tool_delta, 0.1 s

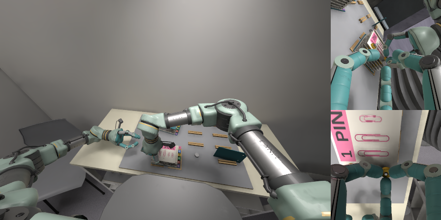R -58 553 270, 0 100 0, -62 0 -79, 11, tips 0 -14 132, 12 7 131, -12 7 133. L -157 521 344, 99 0 -14, 0 -100 0, 25, tips 0 21 147, 18 -10 146, -18 -10 146. Base. Camera 630, 0 67 75, 100 0 0

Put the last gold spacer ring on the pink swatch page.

R500500507500500500489t500502499i498498498m502499499 L500500500t500500500i500500500m500500500 B500500500
